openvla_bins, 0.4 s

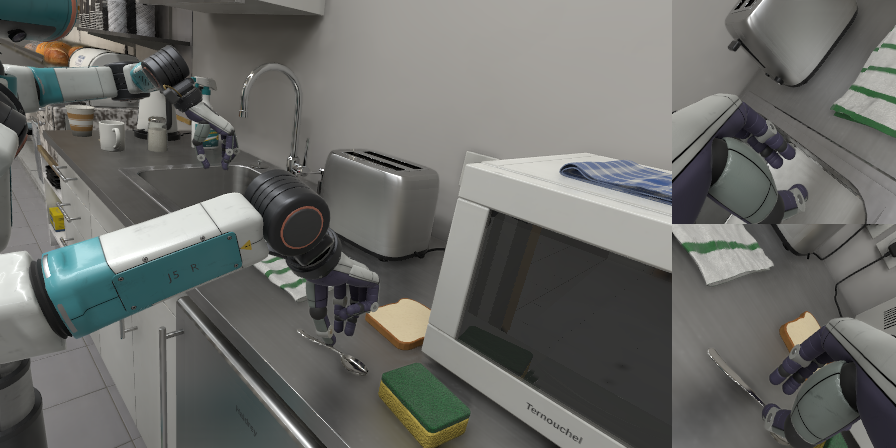R 2 145 584, 4 96 26, 55 -24 80, 18, tips 15 31 122, 24 64 123, 6 64 123, -8 31 78, -18 32 70. L -274 -139 979, -13 93 35, -93 1 -36, 26, tips 15 -27 122, 21 -68 123, 4 -68 122, -13 -68 120, -27 -70 108. Camera 1289, 13 -93 -35

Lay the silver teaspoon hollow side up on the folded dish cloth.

127 133 130 128 128 128 50 128 128 128 128 128 128 128 128 128 128 128 128 128 128 128 128 128 128 128 128 128 71 128 128 128 128 128 128 128 128 128 128 128 128 128 128 128
